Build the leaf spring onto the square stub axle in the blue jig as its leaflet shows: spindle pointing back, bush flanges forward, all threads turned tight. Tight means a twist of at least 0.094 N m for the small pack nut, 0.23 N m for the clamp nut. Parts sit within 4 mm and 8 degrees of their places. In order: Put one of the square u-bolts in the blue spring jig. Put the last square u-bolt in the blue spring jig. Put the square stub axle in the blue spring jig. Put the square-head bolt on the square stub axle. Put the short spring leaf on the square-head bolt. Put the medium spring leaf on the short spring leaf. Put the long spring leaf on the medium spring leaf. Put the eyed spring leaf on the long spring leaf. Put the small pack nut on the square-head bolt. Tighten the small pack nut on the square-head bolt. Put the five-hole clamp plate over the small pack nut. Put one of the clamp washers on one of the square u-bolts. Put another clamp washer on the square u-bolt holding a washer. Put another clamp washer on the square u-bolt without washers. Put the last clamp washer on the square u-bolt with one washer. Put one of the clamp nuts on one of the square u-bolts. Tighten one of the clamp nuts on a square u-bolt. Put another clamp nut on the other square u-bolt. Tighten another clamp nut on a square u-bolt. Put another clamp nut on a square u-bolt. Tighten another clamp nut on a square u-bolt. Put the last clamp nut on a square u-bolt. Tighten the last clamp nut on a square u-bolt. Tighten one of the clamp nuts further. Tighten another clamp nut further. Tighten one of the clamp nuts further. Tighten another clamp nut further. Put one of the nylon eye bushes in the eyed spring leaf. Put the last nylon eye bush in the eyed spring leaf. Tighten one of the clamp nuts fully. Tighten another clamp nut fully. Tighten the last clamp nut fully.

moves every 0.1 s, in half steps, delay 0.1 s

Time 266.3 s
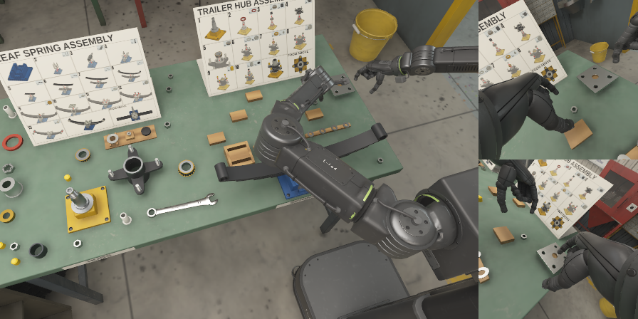C561 R614723447478597491432491573038t513504605i513574606m505537562r492534555l482533550e703657405 L573723439531595506518500402038t513495604i512426605m506463562r492466555l482467550e528662352

R502538561483540514500 L558554581504484487500
R502540559485538514500 L546544561503488490500
R501540557486538512500 L531534541504492493500
R500536546489532509500 L516522522503494497500
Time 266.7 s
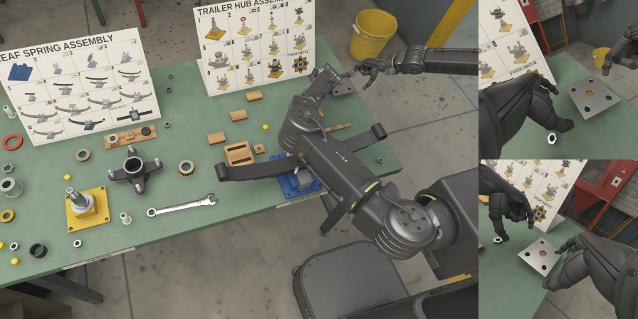C561 R614731460467593487455496589038t513504605i513574606m505537562r492534555l482533550e698664406 L585734456539591510527499404038t513495604i512426605m506463562r492466555l482467550e543671363

R500530534492524506500 L508514509
R498520518
R500512508499506502500 L501502498
R499504502
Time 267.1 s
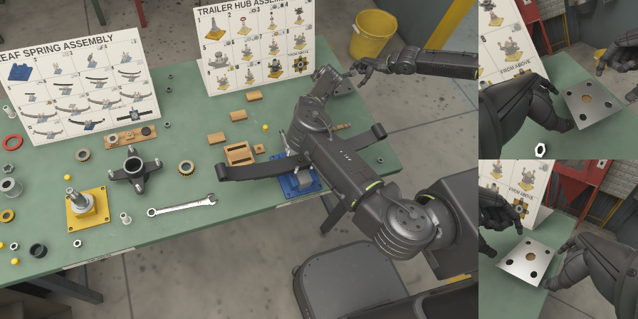C561 R614737467460591487469500595038t513504605i513574606m505537562r492534555l482533550e694669406 L587737460540591512530499405038t513495604i512426605m506463562r492466555l482467550e548674366

R501502498
hold
hold
hold
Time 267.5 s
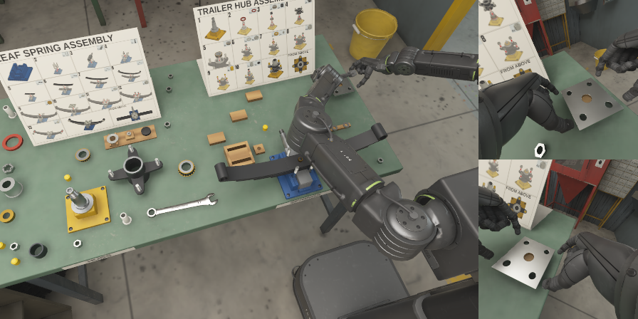C561 R614738468460591487470500595038t513504605i513574606m505537562r492534555l482533550e693670406 L587737460540591512530500405038t513495604i512426605m506463562r492466555l482467550e548675366

hold
hold
R499496496
hold
hold
R499498496
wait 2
R499510496 L499510496
R501520496499500502500 L498522493
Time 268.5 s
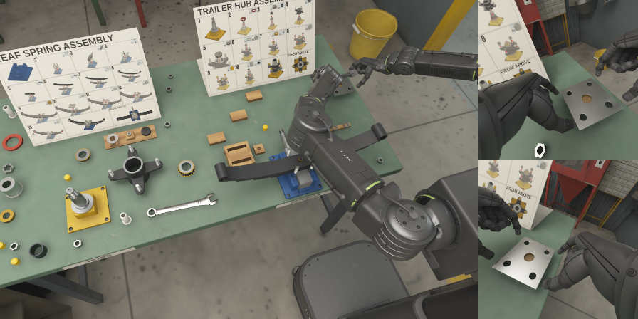C561 R614737468460591487470500595038t513504605i513574606m505537562r492534555l482533550e693670406 L587737460540591512530500405038t513495604i512426605m506463562r492466555l482467550e548675366

R501526496e488516498 L500528494
R499526496 L499526496
R497522495 L503522497
R495516494 L505516497
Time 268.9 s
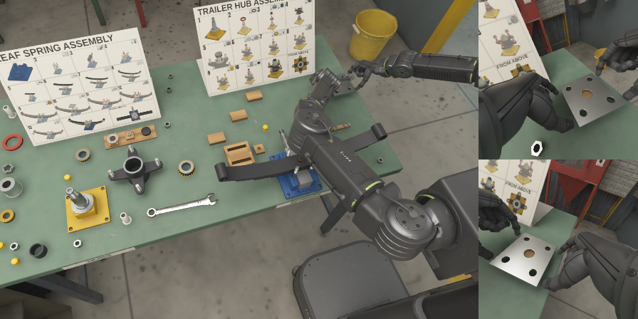C561 R614742468459590487470500595038t513504605i513574606m505537562r492534555l482533550e692672406 L587742459540591512530500405038t513495604i512426605m506463562r492466555l482467550e549677365

R494508494 L509508499502500501500
R490502493 L511504499
R490500493 L511500499
R492498493 L509498499
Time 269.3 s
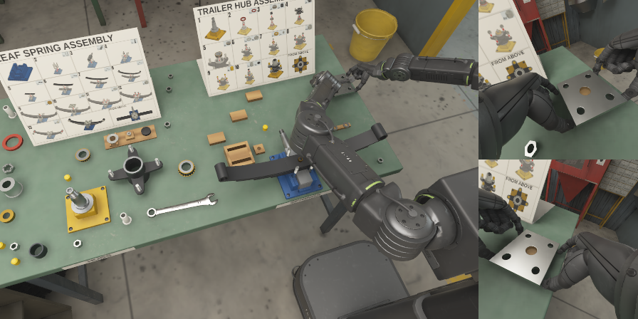C561 R613744467459590487470500595038t513504605i513574606m505537562r492534555l482533550e690674406 L588744460540591513530500405038t513495604i512426605m506463562r492466555l482467550e551679366

Rt500499500
Ri500499500m500500499l500500499
R495494494r500500499 L503496497t501501501i501500501
R497492495 L503492497
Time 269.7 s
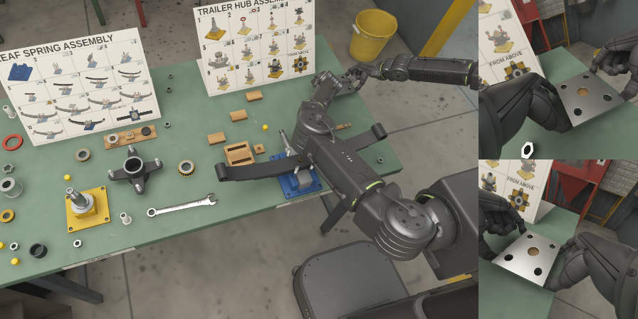C561 R612744467459590487470500595039t511504605i512574605m505537562r492534555l482533550e690674406 L589744460540591513530500405038t512495604i512426605m506463562r492466555l482467550e551679366

R497486495 L503486497
R497482495 L503482497t502500500
R498476493m500500499 L503476497
R498474493 L503474497m500500499r500500499
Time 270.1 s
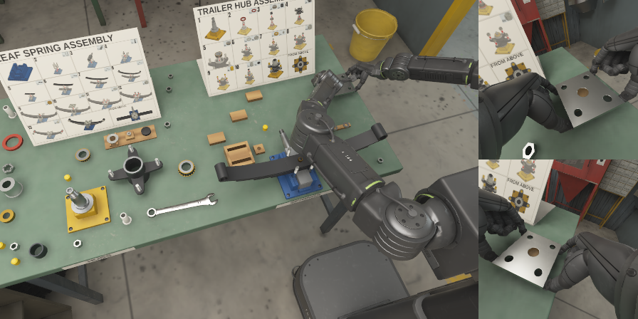C561 R612743467459590487470500596039t511503605i512573605m505537561r492534554l482533549e690673406 L589743460540591513530500405039t511496605i512426606m506463562r492466555l482467550e551678366

R498474493 L503474497i501501500l501500499
R497476495 L503476497
R497480495 L503480497
R497484495 L503484497
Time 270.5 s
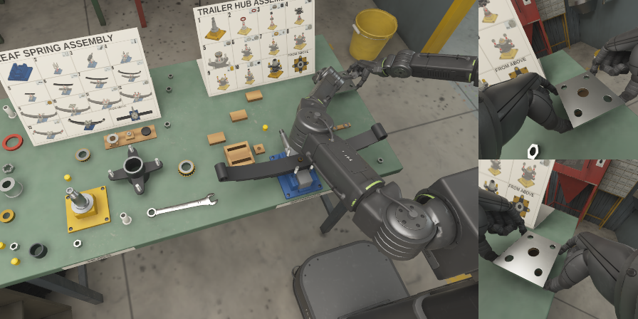C561 R612739467459590487470500596039t511503605i512573605m505537560r492534554l482533549e691671406 L589739460540591513530500405038t511496605i512427606m506463561r492466554l482467549e550676366

hold
hold
hold
R497470495 L503470497e499480504
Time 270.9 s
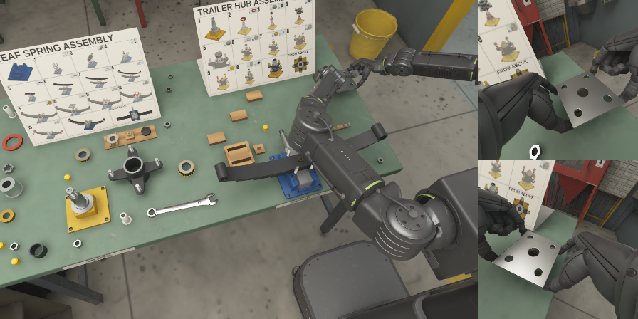C561 R612738467459590487470500596039t510503605i512573605m505537560r492534554l482533549e692670406 L589738460540591513530500405038t511496605i512427605m506463561r492466554l482467549e549676366

R497442495e506466502 L501442496
R495408490502500501500 L500408492
R491390481 L495390482502502501500
R480388458 L484388459
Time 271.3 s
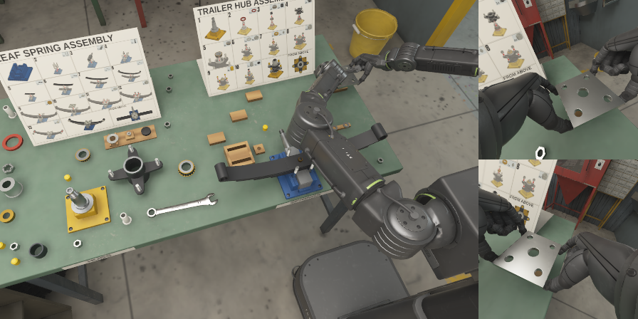C561 R612730467459590487471500596039t510503605i512573605m505537560r492534554l482533549e693665407 L589730460540591513530500405038t511496605i512427605m506463561r492466554l482467549e547670366

R467400433502498501500 L470400436
R452428407e503452497 L457428411502500501500
R444458392502500501500e494468498 L448456393e412470420
R441480383502500501500e483484501 L444480384503502499500e413482410
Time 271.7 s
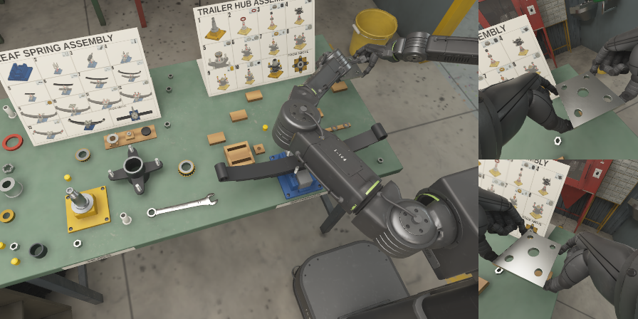C561 R607714458459591489470499596039t510503605i512573605m505537560r492534554l482533549e697655406 L584714451539591514530502405038t511496605i512427605m506463561r492466554l482467549e535661358

R439490380e476498503 L443490381
R437494380501498503500e465500504 L443496381500502500500
R439498380501498503500e455506505 L443496381
R439496380e446506504 L443498381500500500500
